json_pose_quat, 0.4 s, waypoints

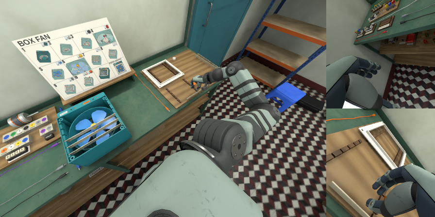R 342 -551 87, 2 1 -100, 99 -10 2, 17, tips 13 25 104, 20 54 105, 5 54 105, -8 34 55. L 140 588 170, 0 0 -100, -63 -78 0, 81, tips 13 10 103, 18 -89 104, 3 -89 105, -11 -90 102. Base. Head -43 57. Camera 102 -48 639, 40 -37 -84, -68 -74 0
{"right": {"position": [0.342, -0.551, 0.087], "rotation": [0.003, 0.741, 0.671, 0.011], "gripper": 0.017, "thumb": [0.013, 0.025, 0.104], "index": [0.020, 0.054, 0.105], "middle": [0.005, 0.054, 0.105], "ring": [-0.008, 0.034, 0.055]}, "left": {"position": [0.140, 0.588, 0.170], "rotation": [0.000, 0.943, -0.333, 0.001], "gripper": 0.081, "thumb": [0.013, 0.010, 0.103], "index": [0.018, -0.089, 0.104], "middle": [0.003, -0.089, 0.105], "ring": [-0.011, -0.090, 0.102]}, "base": [0.000, 0.000, 0.000], "head": [-0.743, 0.999]}

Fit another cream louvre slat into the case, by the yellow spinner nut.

{"right": {"position": [0.326, -0.585, 0.061], "rotation": [0.003, 0.741, 0.671, 0.002], "thumb": [0.013, 0.024, 0.104], "middle": [0.005, 0.055, 0.105]}}
